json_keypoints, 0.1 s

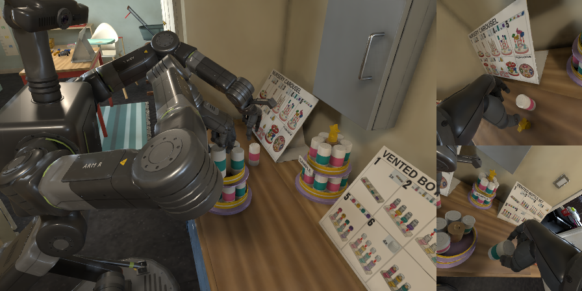R 415 -124 293, 0 0 -100, 95 -31 0, 22, tips 15 21 124, 16 71 125, 6 45 63, -10 42 56, -22 42 51. L 615 145 164, -1 0 -100, -67 -74 1, 37, tips 15 -11 124, 15 -82 126, 6 -44 74, -10 -40 66, -22 -39 59. Base. Camera 277 -700 675, 20 82 -53, 97 -24 -2
{"right": {"points": [414.6, -123.7, 413.1, 395.3, -117.2, 293.0, 435.1, -130.4, 293.3], "thumb": [15.1, 20.8, 124.2], "index": [15.6, 70.6, 125.2], "middle": [6.3, 44.9, 62.7], "ring": [-10.4, 42.3, 56.1], "little": [-21.8, 41.5, 51.3]}, "left": {"points": [616.1, 144.5, 283.8, 595.9, 123.8, 164.0, 633.6, 165.8, 163.7], "thumb": [15.0, -11.3, 124.3], "index": [15.1, -81.9, 125.6], "middle": [6.0, -43.8, 73.9], "ring": [-10.0, -40.2, 65.9], "little": [-21.6, -38.8, 59.3]}, "base": [0.0, 0.0, 0.000]}

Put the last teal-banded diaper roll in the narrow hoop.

{"right": {"points": [418.0, -72.3, 428.4, 404.9, -67.1, 308.5, 429.8, -76.8, 308.3], "thumb": [16.1, 34.4, 121.8], "index": [17.1, 56.9, 122.1], "middle": [6.3, 44.4, 63.4], "ring": [-10.7, 42.6, 55.7], "little": [-21.1, 40.6, 52.1]}, "left": {"points": [628.5, 153.1, 269.2, 608.3, 133.2, 149.3, 647.9, 173.2, 149.2], "thumb": [15.0, -11.4, 124.3], "index": [15.1, -82.1, 125.6], "middle": [6.0, -43.8, 74.0], "ring": [-10.1, -40.2, 65.4], "little": [-21.5, -39.3, 59.2]}, "base": [0.0, -0.1, 0.000]}
